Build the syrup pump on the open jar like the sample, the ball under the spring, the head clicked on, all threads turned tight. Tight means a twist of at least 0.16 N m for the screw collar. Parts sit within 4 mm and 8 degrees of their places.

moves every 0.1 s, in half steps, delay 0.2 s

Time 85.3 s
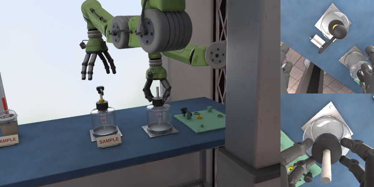C513 R518566501501600499406501535046t519468646i518531646m482530647r482470646e575517451 L457532489501600500556500583126t518574647i518426647m482426647r482574647e496493426

R504432499500504502500i500501500
R506424501500508500500m500501500
R521432507500514500500e503458508
R539450514500518500500e517460505
R560482523500524500500e533476501
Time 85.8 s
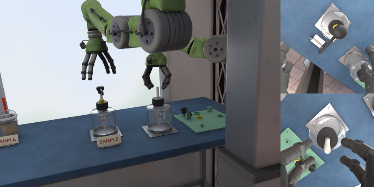C513 R519552501500600500407500538048t518468646i518532646m482532647r482468646e574512452 L457532489501600500556500583126t518574647i518426647m482426647r482574647e496493426

R574510531500528500500e539500502
R584536533500532500500
R589550537500534500500
R589560537500534498500
R585566535500534498500
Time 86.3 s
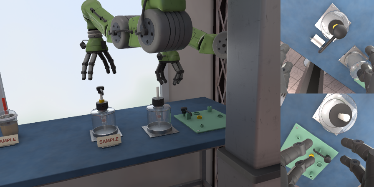C513 R536550509499600500420500560048t518467646i518532646m482532647r482468646e583509452 L457532489501600500556500583126t518574647i518426647m482426647r482574647e496493426

R582568534500536500500
R582568534502536500500
R580568532502534500500
R576568531502534500500
R567564528502530500500
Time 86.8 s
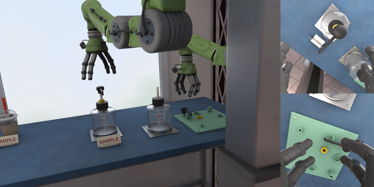C513 R558568519500600499443500582048t518467646i518532646m482532647r482468646e593519452 L457532489501600500556500583126t518574647i518426647m482426647r482574647e495493426

R558556523502526500500
R548546519502522500500
R539536516502518500500
R530526511502514500500
R521518505500510500500
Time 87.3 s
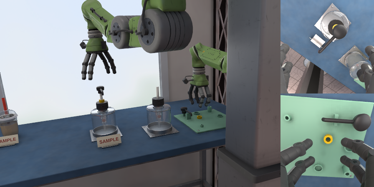C513 R573583526500600500465500594048t518467646i518532646m482532647r482468646e599524453 L457532489501600500556500583126t518574647i518426647m482426647r482574647e496493426

R512510502
hold
hold
hold
hold
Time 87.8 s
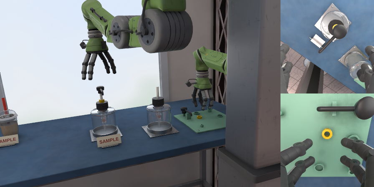C513 R577587527500600500470500596048t518467646i518532646m482532647r482468646e601525453 L457532489501600500556500583126t518574647i518426647m482426647r482574647e496493426

hold
R500500498
R499502496
hold
R500500498
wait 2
R502510500t500504500i500496500m500495500r500505500
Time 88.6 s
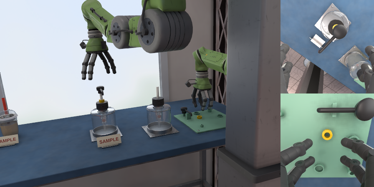C513 R576588527500600500470500595048t518467646i518532646m482532647r482468646e600525453 L457532489501600500556500583126t518574647i518426647m482426647r482574647e496493426

R504524499
R504532499t500504500i500496500m500495500r500505500
R502534498t500504500i500496500m500496500r500504500
R502534498m500496499r500504499
R502530498t500506499i500491498m500491498r500509498
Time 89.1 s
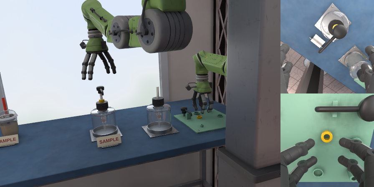C513 R576593527500600500470500596040t518472646i518528646m482527646r482473646e600526454 L457532489501600500556500583126t518574647i518426647m482426647r482574647e496493426

R502526498t500501500i500499500m500499500r500501500
R500520498t500504499i500495499m500495499r500505499
Rt500499501i500503501m500504501r500496501
R502502500
Rt500498501
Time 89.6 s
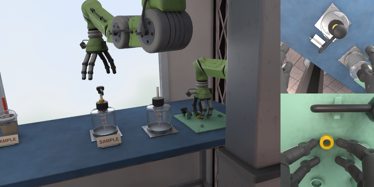C513 R576600527500600500470500596029t518477646i518522645m482521645r482479645e600526454 L457532489501600500556500583126t518574647i518426647m482426647r482574647e496493426

hold
Rt500503500i500498501m500498501r500502501
Rt500509500i500492500m500492500r500508500
Rt500512500i500488500m500488500r500512500
Rt500503499i500496499m500496499r500504499
Rt500504498i500492497m500493498r500506498
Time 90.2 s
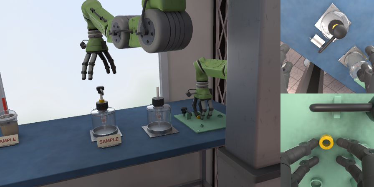C513 R576600527500600500470500595031t518477647i518524647m482524647r482476647e600526454 L457532489501600500556500583126t518574647i518426647m482426647r482574647e496493426

Rt500508496i500487495m500491496r500509496
R500496498t500509496i500487495m500490496r500510496
R500486498t500511496i500486495m500492497r500508497
R499472496500498500500t500510497
R491460493500490500500
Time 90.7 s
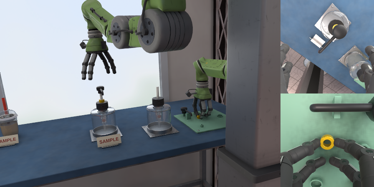C513 R576600527500600500470500596020t518483646i518518646m482509643r482491643e600526454 L457532489501600500556500583126t518574647i518426647m482426647r482574647e496493426

R480452491500482500500
R470444487500474500500
R459436484500470500500
R448430478500466498500
R442424477500464500500
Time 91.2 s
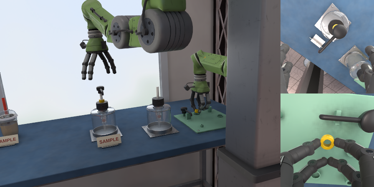C513 R572589526499600500459500591019t518483647i518518646m482507643r482493642e599526453 L457532489501600500556500583126t518574647i518426647m482426647r482574647e496493426

R437424473498462500500
R435424474498462500500
R433428472500462500500
R431430472500460500500
R431432470498460500500
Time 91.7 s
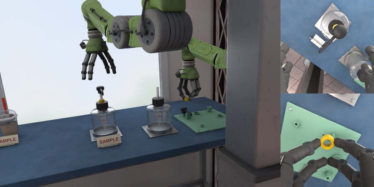C513 R557570520500600500432500573019t518483647i518518646m482507643r482493642e593521452 L457532489501600500556500583126t518574647i518426647m482426647r482574647e496493426

R429434471498460500500
R427440471500462500500
R427444471500464500500
R431454472500468500500
R437466473498472500500
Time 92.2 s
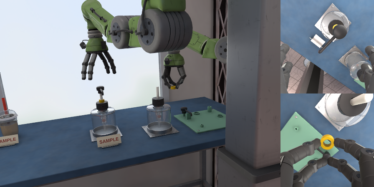C513 R538553513500600501411500545019t518483647i518518646m482507643r482493642e584512454 L457532489501600500556500583126t518574647i518426647m482426647r482574647e496493426

R448482476498476500500
R458490480500480502500
R470498487500486502500
R480502491500490502500
R491502495
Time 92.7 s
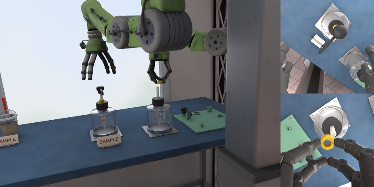C513 R522546507501600500402501521019t518483647i518518646m482507643r482493642e575506455 L457532489501600500556500583126t518574647i518426647m482426647r482574647e496493426

hold
R504498497
hold
R504500497
R504504497
R506508497
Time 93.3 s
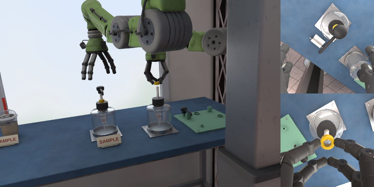C513 R519547505500600500401500517019t518483647i518518646m482507643r482493642e573506455 L457532489501600500556500583126t518574647i518426647m482426647r482574647e496493426

R506508497
R506508499
R504510499
R504512499
R502510498
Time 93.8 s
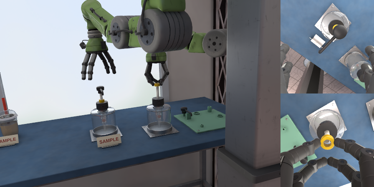C513 R519548505500600500401500517019t518483647i518518646m482507643r482493642e574507454 L457532489501600500556500583126t518574647i518426647m482426647r482574647e496493426

R502508498
R502510498
R504510497
R504510497
R504510499
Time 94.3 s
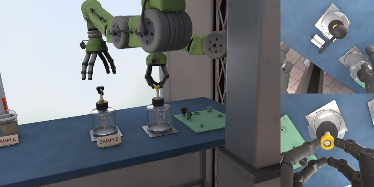C513 R519552505500600500401500517019t518483647i518518646m482507643r482493642e574509454 L457532489501600500556500583126t518574647i518426647m482426647r482574647e496493426

R504510499
R502510500
R502510498
R502510498
R504510497
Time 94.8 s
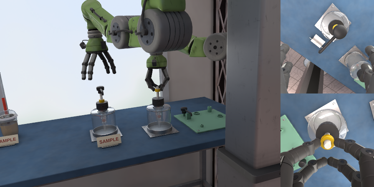C513 R520555505500600500401500517019t518483647i518518646m482507643r482493642e575510454 L457532489501600500556500583126t518574647i518426647m482426647r482574647e496493426

R504508497
R504508499
R504510499
R502510498
R502510498
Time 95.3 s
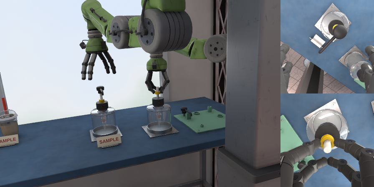C513 R519558505500600500401500517019t518483647i518518646m482507643r482493642e575511453 L457532489501600500556500583126t518574647i518426647m482426647r482574647e496493426

R502510498
R504510499
R504510497
R504508499
R504506497
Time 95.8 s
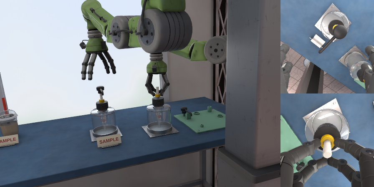C513 R519561505500600500401500517019t518483647i518518646m482507643r482493642e575513453 L457532489501600500556500583126t518574647i518426647m482426647r482574647e496493426

hold
hold
hold
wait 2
R504498499
hold
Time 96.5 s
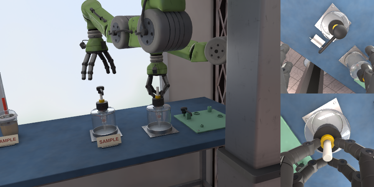C513 R520562505500600500401500517019t518483647i518518646m482507643r482493642e575513453 L457532489501600500556500583126t518574647i518426647m482426647r482574647e496493426

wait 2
Rt500505498i500493498m500499500r500501500
Rt500499500i500499500m500499500r500501500
Ri500501500m500501500r500499500
Rt500499500i500502500m500502500r500498500
Rt500498500i500502500m500503500r500497500
Rt500497500i500502500m500503500r500497500
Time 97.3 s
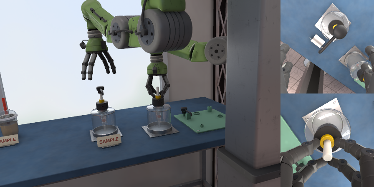C513 R520562505500600500401500517022t518481647i518519647m482507643r482493643e575513453 L457532489501600500556500583126t518574647i518426647m482426647r482574647e496493426

Rt500492500i500508500m500513502r500487502
Rt500488500i500513500m500520503r500481503
Rt500491500i500510500m500518503r500482503
Ri500504500m500512502r500488502
hold
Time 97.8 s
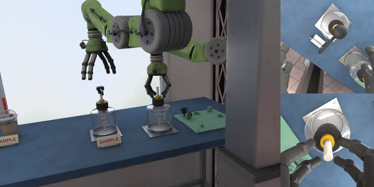C513 R520562505500600500401500517043t518471647i518530647m482523645r482477645e575513453 L457532489501600500556500583126t518574647i518426647m482426647r482574647e496493426

Rm500503500
hold
Rr500499500
R504492497
R504480497
R502466498
R502454500
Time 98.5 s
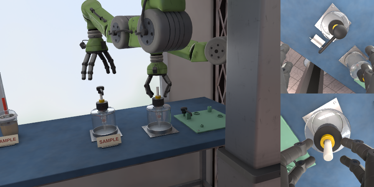C513 R520562505500600500401500517047t518468647i518532647m482532646r482469647e575513453 L457532489501600500556500583126t518574647i518426647m482426647r482574647e496493426

R504448501
R509450503500498500500
R516464512500494500500e500472510
R528486526500490498500
R540506538500488498500
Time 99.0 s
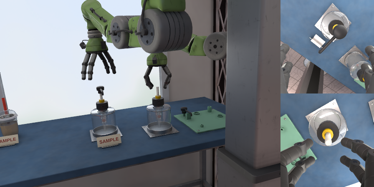C513 R520551506499600500401499517047t518468647i518532647m482532646r482468647e575509454 L457532489501600500556500583126t518574647i518426647m482426647r482574647e496493426

R548520549500486500500
R555532556500484500500
R560540559500480500500
R562548561500478500500
R563554563500478502500
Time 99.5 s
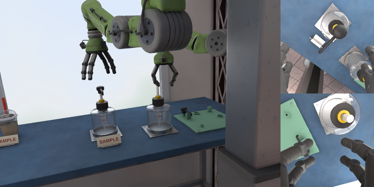C513 R530553516500600500400500505047t518468647i518532647m482532646r482468647e579507458 L457532489501600500556500583126t518574647i518426647m482426647r482574647e496493426

R560558559500478500500
R555558556502480500500
R548558547502482500500
R541554540502484502500
R533546531502486502500
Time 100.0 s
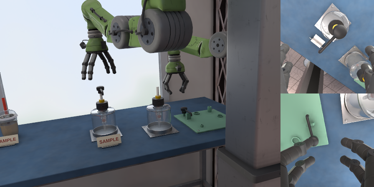C513 R544566531500600499401500487047t518468647i518532647m482532646r482468647e584509466 L457532489501600500556500583126t518574647i518426647m482426647r482574647e496493426

R526538524502488500500
R521532517502490500500
R514522510502494500500
R509514505502496500500
hold
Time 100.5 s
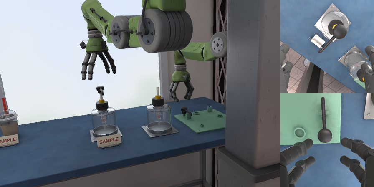C513 R553580541500600499404500474047t518468647i518532647m482532646r482468647e586509472 L457532489501600500556500583126t518574647i518426647m482426647r482574647e496493426

hold
hold
hold
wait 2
R500498498
hold
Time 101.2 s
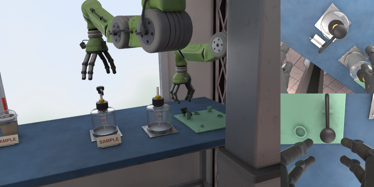C513 R554582542500600500404500472047t518468647i518532647m482532646r482468647e587509472 L457532489501600500556500583126t518574647i518426647m482426647r482574647e496493426

hold
hold
R502508498
R502520498
R502526498
R504528497
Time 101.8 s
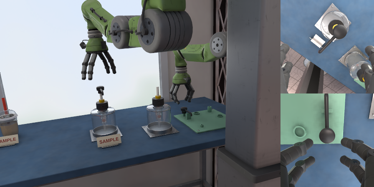C513 R553583542500600500404500472047t518468647i518532647m482532646r482468647e586509472 L457532489501600500556500583126t518574647i518426647m482426647r482574647e496493426

R502528498
R502526498500502502500
R501522496
R504516497
R502508498
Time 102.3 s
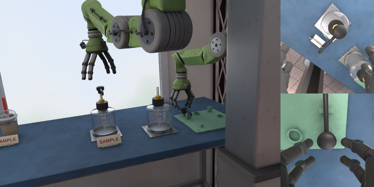C513 R553590542500600500404500473047t518468647i518532647m482532646r482468647e586509474 L457532489501600500556500583126t518574647i518426647m482426647r482574647e496493426

hold
R502498498
hold
Rt500503500i500497500m500498500r500503500
Rt500509500i500491500m500492500r500508500
Rt500513500i500488500m500488500r500512500
Rt500513500i500488500m500488500r500512500
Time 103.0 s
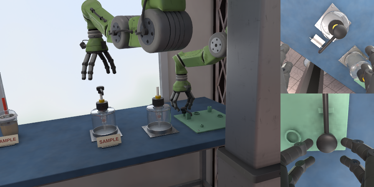C513 R553592542500600500404500473047t518468647i518532647m482532646r482468647e586509474 L457532489501600500556500583126t518574647i518426647m482426647r482574647e496493426

Rt500501500i500499500m500489500r500511500
Rt500510496i500484494m500489496r500511496
Rt500521490i500469486m500478489r500522488
Rt500529486i500460479m500472483r500529482
R502496500i500461480m500479488r500521488
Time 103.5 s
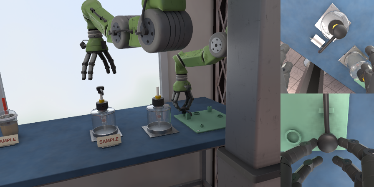C513 R554592542500600500404500473032t518477648i518525648m482517646r482484647e586509474 L457532489501600500556500583126t518574647i518426647m482426647r482574647e496493426

R502484498t500529487i500459479m500481490r500519490
R502470498
R499458496
R497446494
R489436483
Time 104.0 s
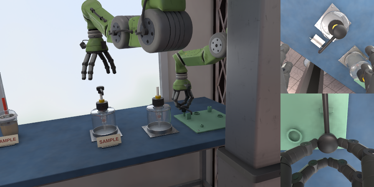C513 R554590542500600500404500473028t518479646i518523647m482506641r482495640e586510473 L457532489501600500556500583126t518574647i518426647m482426647r482574647e496493426

R480428475
R468422463
R458420454
R451422445
R444424442
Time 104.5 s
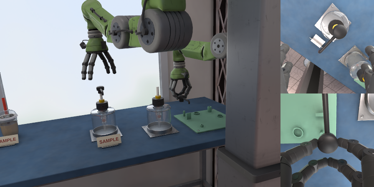C513 R549573538499600501404500473028t518479646i518523647m482506641r482495641e586510468 L457532489501600500556500583126t518574647i518426647m482426647r482574647e496493426

R440428439
R439434437
R441440434
R442446438
R447454444e473470484
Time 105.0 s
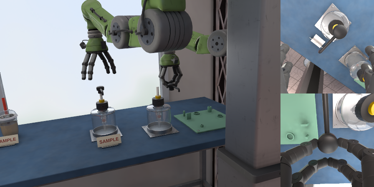C513 R536556524499600501404500473028t518479646i518523647m482506641r482495641e580507461 L457532489501600500556500583126t518574647i518426647m482426647r482574647e496493426

R453464449
R463474455
R470484464
R478496475
R487504484
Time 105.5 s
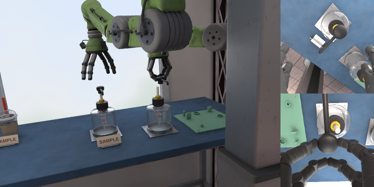C513 R521543509500600500404500473028t518479646i518523647m482506641r482495641e574502456 L457532489501600500556500583126t518574647i518426647m482426647r482574647e496493426

hold
hold
R504500497
hold
hold
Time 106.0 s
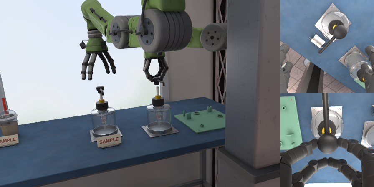C513 R517543505500600500404500473028t518479646i518523647m482506641r482495641e572502455 L457532489501600500556500583126t518574647i518426647m482426647r482574647e496493426

R504502499500502500500
R506504499500504500500
R506508499500504500500
R504508499
R504510499
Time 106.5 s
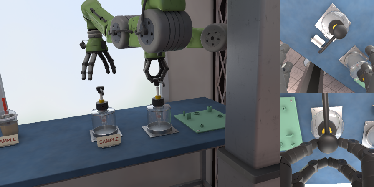C513 R517544505500600500404500473028t518479646i518523647m482506641r482495641e573502455 L457532489501600500556500583126t518574647i518426647m482426647r482574647e496493426

R504508497
R504510497
R502510498
R504512497
R504514497
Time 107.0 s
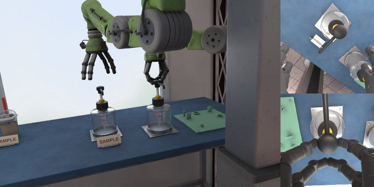C513 R518547505500600500403500475028t518479646i518523647m482506641r482495641e573504455 L457532489501600500556500583126t518574647i518426647m482426647r482574647e496493426

R504518499
R504518499
R504520497
R504524497
R506526497
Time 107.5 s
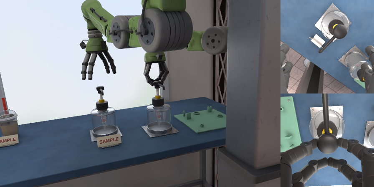C513 R517548505500600500403500475028t518479646i518523646m482506641r482495641e573504455 L457532489501600500556500583126t518574647i518426647m482426647r482574647e495493426

R506530497
R506534497
R506534497
R506524497
R505520495
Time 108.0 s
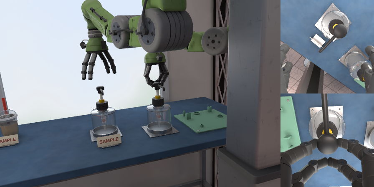C513 R517550505500600500403499475027t518479646i518523646m482506641r482495641e573505455 L457532489501600500556500583126t518574647i518426647m482426647r482574647e495493426

R506516497
R506512497
R506508497
R505504495
R505500495
R504496497
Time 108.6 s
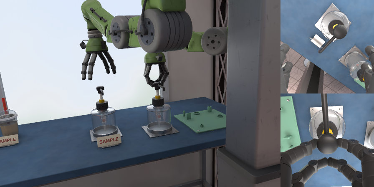C513 R517550506500600499403500475028t518479646i518523646m482506641r482495641e573505455 L457532489501600500556500583126t518574647i518426647m482426647r482574647e495493426

hold
hold
hold
hold
R504498497
hold
